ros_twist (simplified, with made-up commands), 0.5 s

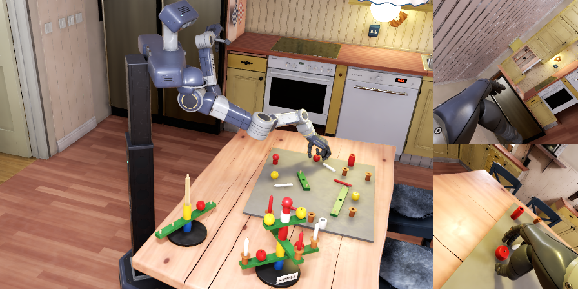R 704 -208 38, 3 7 -100, 90 -43 0, 48, tips 15 15 124, 24 78 126, 7 78 125, -10 40 66, -21 40 59. L 338 299 479, 38 66 -64, -33 -55 -77, 96, tips 15 12 123, 21 -106 124, 4 -106 125, -13 -107 122, -28 -104 102. Base. Camera -305 -1878 1063, 26 85 -46, 96 -27 4

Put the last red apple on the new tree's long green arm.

right_twist: {linear: {x: 0.001, y: 0.000, z: -0.007}, angular: {x: 0.00, y: 0.00, z: 0.00}}
right_gripper: {position: 0.030}
right_thumb: {thumb_x: 0.000, thumb_y: 0.022, thumb_z: 0.000}
right_index: {index_x: 0.000, index_y: -0.022, index_z: 0.000}
right_middle: {middle_x: 0.000, middle_y: -0.020, middle_z: 0.000}
right_ring: {ring_x: 0.000, ring_y: 0.000, ring_z: 0.000}
right_little: {little_x: 0.000, little_y: 0.000, little_z: 0.000}
left_twist: {linear: {x: 0.000, y: 0.001, z: 0.000}, angular: {x: 0.00, y: 0.00, z: 0.00}}
left_gripper: {position: 0.096}
left_thumb: {thumb_x: 0.000, thumb_y: 0.000, thumb_z: 0.000}
left_index: {index_x: 0.000, index_y: 0.000, index_z: 0.000}
left_middle: {middle_x: 0.000, middle_y: 0.000, middle_z: 0.000}
left_ring: {ring_x: 0.000, ring_y: 0.000, ring_z: 0.000}
left_little: {little_x: 0.000, little_y: 0.000, little_z: 0.000}
cmd_vel: {linear: {x: 0.000, y: 0.000}, angular: {z: 0.000}}
